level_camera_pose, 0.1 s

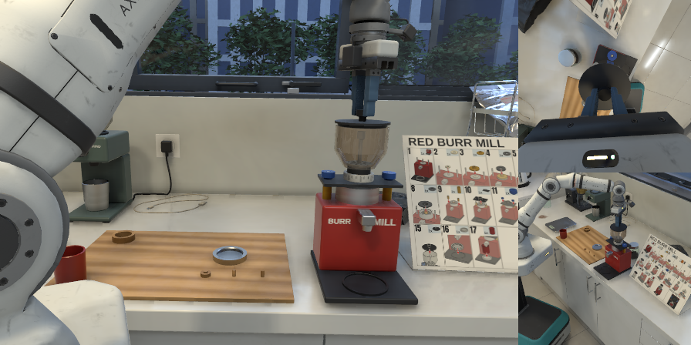R 199 30 727, 0 100 1, 42 1 -91, 23. Base. Camera 1158, 0 21 98, 100 -2 0
R550508432500600501542501409023 B500500500

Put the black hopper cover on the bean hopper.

R550509432500600501542501409014
